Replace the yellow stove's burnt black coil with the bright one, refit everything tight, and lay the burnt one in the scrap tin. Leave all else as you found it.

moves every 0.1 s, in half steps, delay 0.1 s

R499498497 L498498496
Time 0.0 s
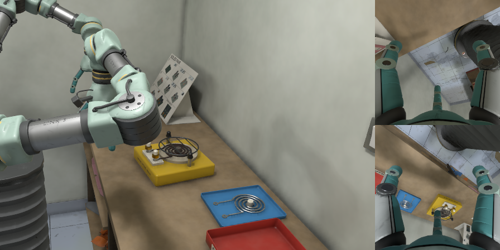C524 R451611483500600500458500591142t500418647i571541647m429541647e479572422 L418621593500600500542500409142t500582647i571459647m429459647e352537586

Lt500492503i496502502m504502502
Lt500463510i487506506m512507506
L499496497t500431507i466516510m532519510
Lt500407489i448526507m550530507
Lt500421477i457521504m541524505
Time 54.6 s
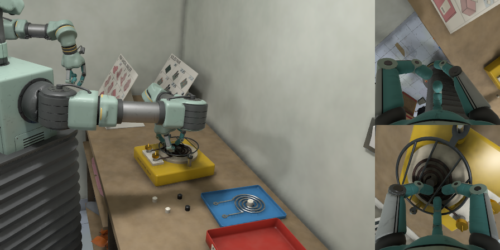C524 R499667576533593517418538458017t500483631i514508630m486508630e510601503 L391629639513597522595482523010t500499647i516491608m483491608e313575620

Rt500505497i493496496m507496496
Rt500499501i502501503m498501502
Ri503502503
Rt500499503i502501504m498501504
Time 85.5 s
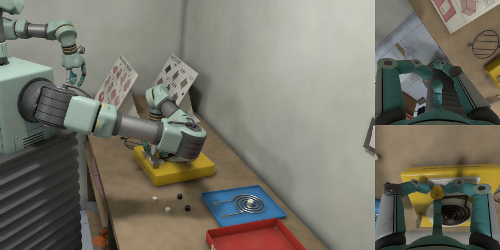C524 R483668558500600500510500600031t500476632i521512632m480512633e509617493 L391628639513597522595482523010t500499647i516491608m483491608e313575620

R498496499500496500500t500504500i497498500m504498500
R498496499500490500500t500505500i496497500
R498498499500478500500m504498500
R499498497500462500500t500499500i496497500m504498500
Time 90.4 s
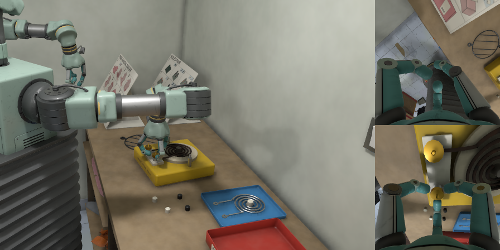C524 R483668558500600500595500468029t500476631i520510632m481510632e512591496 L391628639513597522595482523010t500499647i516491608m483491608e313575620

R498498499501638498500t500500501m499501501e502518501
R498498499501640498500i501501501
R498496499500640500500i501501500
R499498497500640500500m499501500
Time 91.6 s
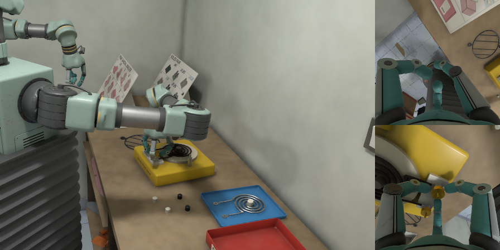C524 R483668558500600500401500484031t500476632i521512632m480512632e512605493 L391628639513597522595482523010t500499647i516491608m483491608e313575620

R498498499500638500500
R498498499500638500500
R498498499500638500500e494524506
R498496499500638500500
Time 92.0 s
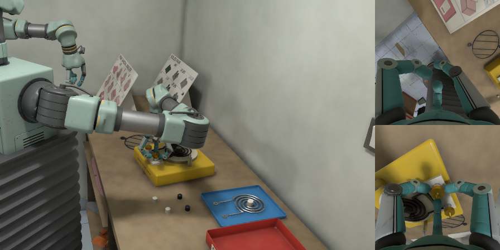C524 R483668558500600500424500566031t500476632i521512632m480512632e511611493 L391628639513597522595482523010t500499647i516491608m483491608e313575620

R499496497500640500500
R498498496500632500500
R499498497500590500500
R498498499500542500500
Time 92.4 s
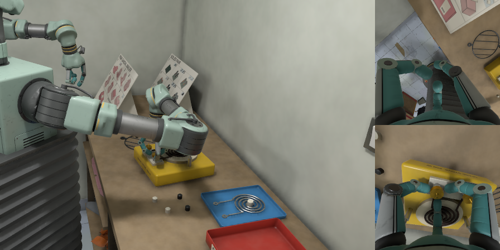C524 R483668558500600500500500600031t500476632i521512632m480512632e510615493 L391629639513597522595482523010t500499647i516491608m483491608e313575620

hold
hold
hold
R498498499500496500500t500505500i496498500m504498500
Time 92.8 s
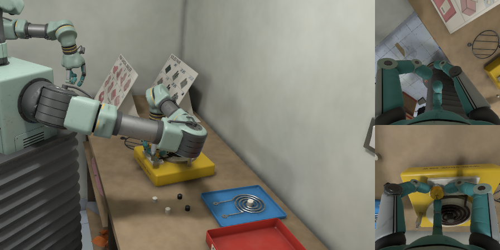C524 R483668558500600500510500600031t500476632i521512632m480512632e509616493 L391628639513597522595482523010t500499647i516491608m483491608e313575620

R498498499500490500500
R498498499500478500500t500505500i496498500
R498496499500462500500t500499500i496498500m504498500
R498496499501428498500i496498500m499500500
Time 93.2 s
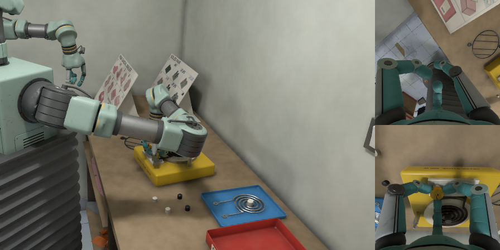C524 R483668558500600500497500600024t500479633i517510632m483510633e510615493 L391628639513597522595482523010t500499647i516491608m483491608e313575620

R498496499501396498500i496498500
R499498497500374500500t500503498i498498498m503498498
R499498497500368500500t500507497i495495495m508496496
R502498497500368500500t500509495i491493492m511494493
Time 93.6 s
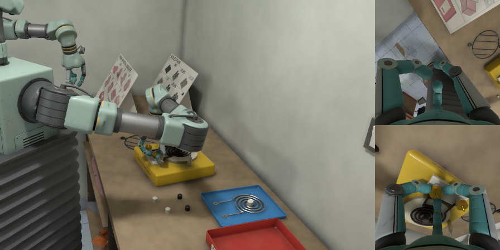C524 R483668558500600500432500573022t500479632i514510632m485509632e511610493 L391629639513597522595482523010t500499647i516491608m483491608e313575620

R501496498500368500500t500508496
R501496498500368500500
R501496498500368500500
R500496500501366498500m508494495
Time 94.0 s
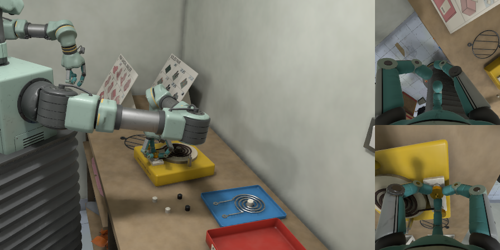C524 R483668557500600500400500508020t500480632i514511632m486509631e511606493 L391628639513597522595482523010t500499647i516491608m483491608e313575620

R500496500501366498500i492492494
R500496500500366500500
R502496501500368500500
R501496503500368500500
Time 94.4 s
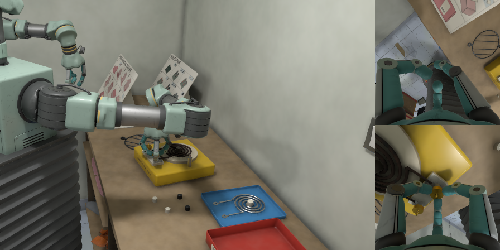C524 R483668557500600500435500424020t500480632i514511632m485509631e512600494 L391628639513597522595482523010t500499647i516491608m483491608e313575620

R501496503500368500500
R499496502500366500500
R499496502502366501500
R499494502502366501500
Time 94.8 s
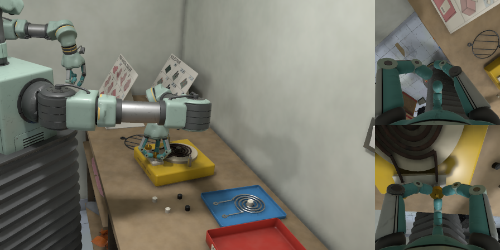C524 R483668557500600499514500401020t500481632i514510632m486509631e512596494 L391628639513597522595482523010t500499647i516491608m483491608e313575620

R499494502501368498500e498470511 Le506502501
R498494503501368498500
R496492502500366500500
R496492502500366500500
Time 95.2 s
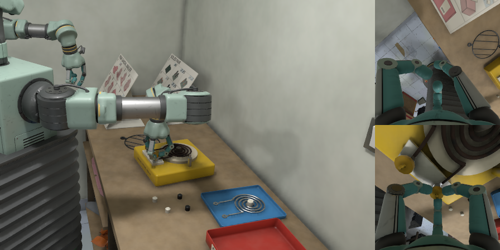C524 R483667557500600500583500445020t500480632i514510632m485509632e512590495 L391628639513597522595482523010t500499647i516491608m483491608e313575620

R496492502500374500500
R497494501500414500500
R497494501500458500500m509494493
hold
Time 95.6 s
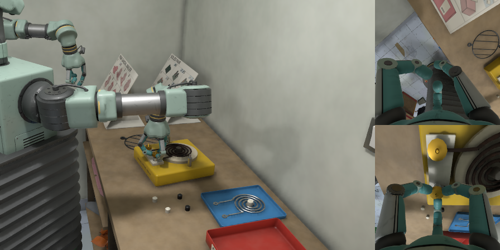C524 R483667557500600500600500500020t500480632i514510632m485509632e512587496 L391629639513597522595482523010t500499647i516491608m483491608e313575620

hold
hold
R496476500
R496454500
R495438501502502501500
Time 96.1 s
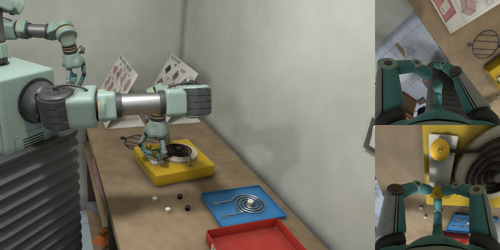C524 R483665557500600500600500501020t500480632i514510632m485509631e512586496 L391629639513597522595482523010t500499647i516491608m483491608e313575620

R489438503502506501500
R468460511500524500500t500506497i494493496m507495495
R443488521498544499500t500504498i496494497m506496496
R419516533498574499500
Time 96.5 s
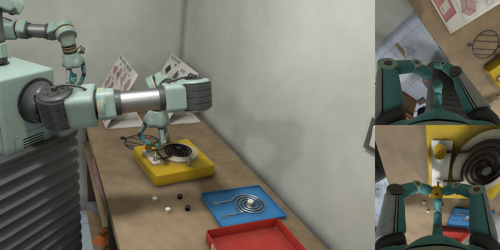C524 R480656559500600500600500492020t500480632i514510632m486509631e511582499 L391628639513597522595482523010t500499647i516491608m483491608e313575620

R405530541500596500500t500506497i494494496m506495495
R401536540500612500500t500507496i493495495m507495495
R401536540502620501500t500508496i491494495m508494494
R404538538502624501500
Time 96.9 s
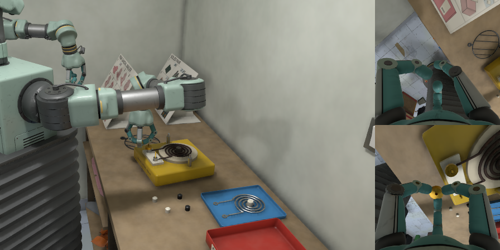C524 R463662566500600499578499437020t500479632i515509632m486509631e506591515 L391629639513597522595482523010t500499647i516491608m483491608e313575620

R405542536502626501500
R409554534500624500500
R415568532500620500500
R435582526500602500500e450602544
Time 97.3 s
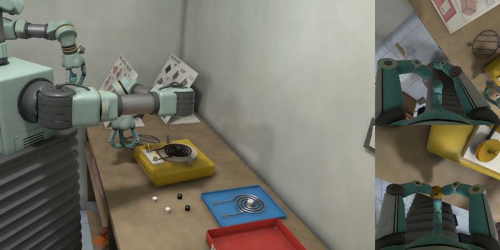C524 R446671573500600499510499401020t500479632i514509632m486509631e497605529 L391628639513597522595482523010t500499647i516491608m483491608e313575620

R458588515500578500500
R481574505503546499500
R494550499503520499500
R499524497t500507496i494495495m507495495
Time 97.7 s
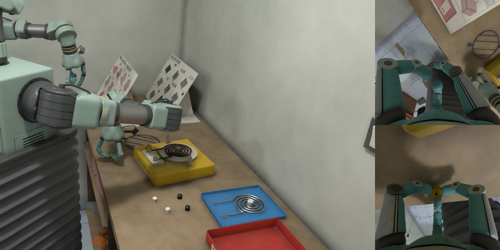C524 R439685577500600499467499406020t500479632i514509632m486509631e492617531 L391629639513597522595482523010t500499647i516491608m483491608e313575620

Rt500505497i496496496m505496496
R501500498500500500500
hold
Ri495496497
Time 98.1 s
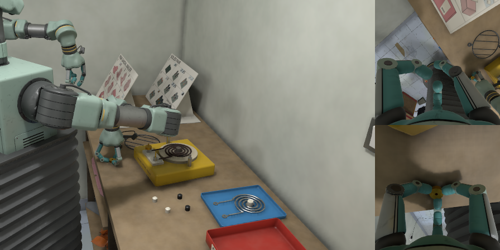C524 R439688577500600500465500406020t500479632i515509632m486509631e491620531 L391629639513597522595481523010t500499647i516491608m483491608e313575620

R499496497
hold
hold
R500496496
hold
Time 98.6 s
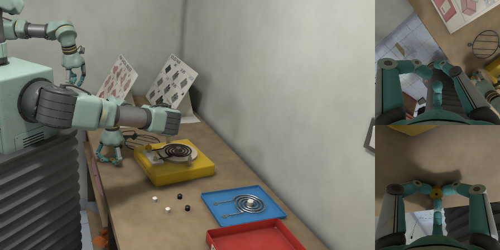C524 R439688577500600500465500406020t500479632i515509632m486509631e491620531 L391629639513597522595482523010t500499647i516491608m483491608e313575620

hold
hold
R501496498t500505498i496496498m504497497
Rt500502499i498499499m501499499
R501494498t500499500i501500500m499500500
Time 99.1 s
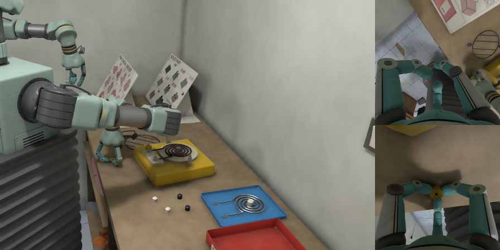C524 R439688576500600500465500406021t500479632i515510632m486509631e492620531 L391629639513597522595482523010t500499647i516491608m483491608e313575620

R499494497t500498500i502501500m498501500
R499490497t500497500i503501500m497501500
R499486497500504500500t500496500i503502500m497502500
R505464499500522500500
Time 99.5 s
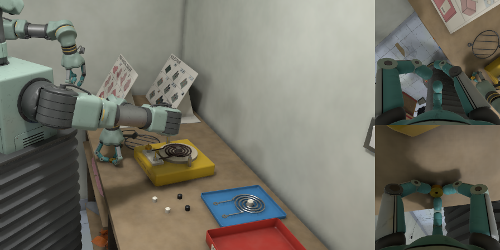C524 R439687576500600500465500406026t500477632i517511632m483510631e492619531 L391629639513597522595482523010t500499647i516491608m483491608e313575620

R513442498500548500500t500499500i503501500m497502501
R528430496500582500500t500501500m497501501
R542434493500606500500i502500500
R552444492500620500500
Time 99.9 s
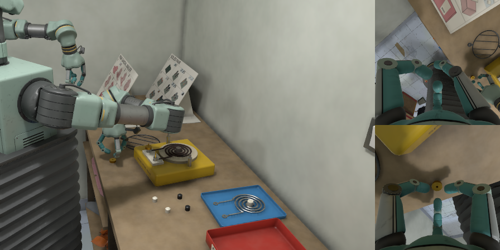C524 R443676576500600500428500431031t500475632i520512632m480512632e495616528 L391629639513597522595481523010t500499647i516491608m483491608e313575620

R556454492500624500500
R556460492500626500500
R555464494500626500500
R554464493500626500500
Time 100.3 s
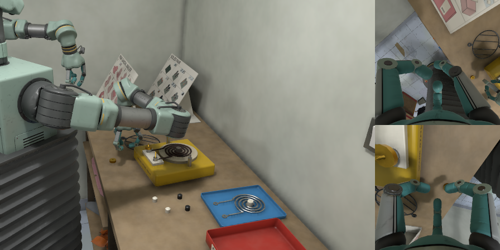C524 R454668575500600500400500504032t500476632i521512633m480512632e499617522 L391629639513597522595482523010t500499647i516491608m483491608e313575620

R555464494500626500500e516496474
R555462494500626500500e520478475
R560462494500626500500
R565460493500622500500
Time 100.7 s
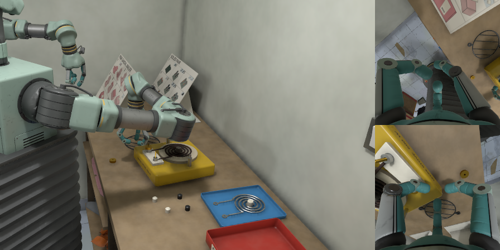C524 R464662574500600500433500575032t500476632i521512633m480512632e502614516 L391629639513597522595482523010t500499647i516491608m483491608e313575620

R568466492500614500500
R555488494500584500500
R534512495500552500500
R515518495498524499500
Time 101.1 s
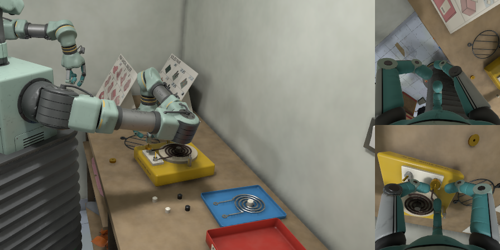C524 R474658573499600500482500598032t500476632i521512633m480512632e504614512 L391628639513597522595482523010t500499647i516491608m483491608e313575620

hold
hold
R498498499
hold
hold
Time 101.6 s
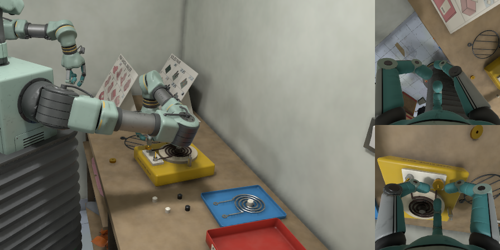C524 R475661573500600500489500599032t500476632i521512633m480512632e504616511 L391629639513597522595482523010t500499647i516491608m483491608e313575620

hold
hold
R498498499
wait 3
R498516499500516500500
R497534501500532500500
R497542501500536500500
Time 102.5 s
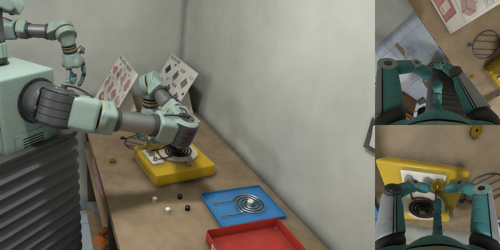C524 R475664573500600499498501600032t500476632i521512633m480512632e503619511 L391628639513597522595482523010t500499647i516491608m483491608e313575620

R498534499503530499500
R498518499503518499500
hold
hold
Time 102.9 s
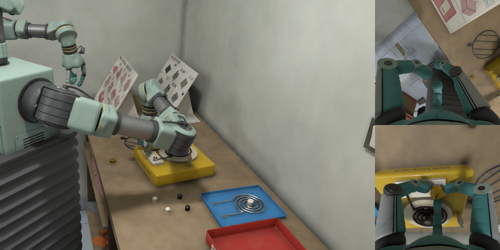C524 R475668574500600500512500599032t500476632i521512633m480512632e502623510 L391629639513597522595482523010t500499647i516491608m483491608e313575620

hold
R499498497500496500500t500506500i496498500m504498500
R499498497500490500500
R499498497500478500500i496497500m504498500
R498496499500460500500t500499500i496497500m504498500
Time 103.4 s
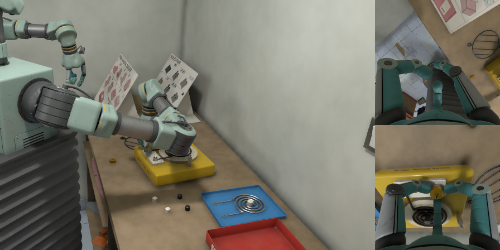C524 R475668574500600500508500600025t500480633i518510633m482510632e502623510 L391629639513597522595482523010t500499647i516491608m483491608e313575620

R498496499500426500500t500498500i496497500m500500501
R498496499500394500500t500502498i497498498m503498498
R499498497500372500500t500508496i492495494m509495494
R500498496500366500500t500513493i487491489m515492489
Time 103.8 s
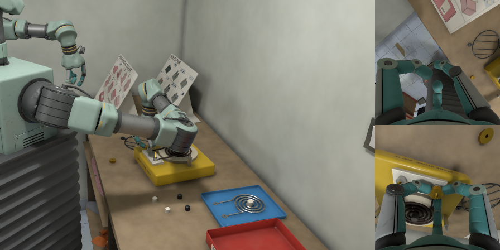C524 R475668574500600500459500591022t500479633i515510633m484509632e504618510 L391629639513597522595482523010t500499647i516491608m483491608e313575620

R501496498500364500500m513492490
R501496498500364500500t500512493i487489489m513491490
R501494498500364500500i486489488m513490489
R501494498500366500500
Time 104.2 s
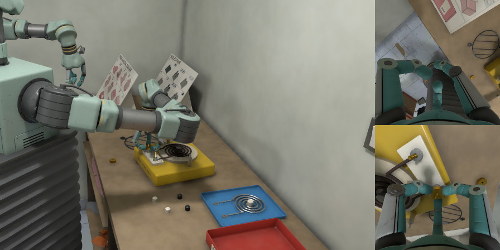C524 R475669574500600500404500528019t500481632i514510632m486509631e506611510 L391628639513597522595482523010t500499647i516491608m483491608e313575620

R501494498500366500500
R502494501502364501500m513490490
R502494501502364501500
R502494501502364501500
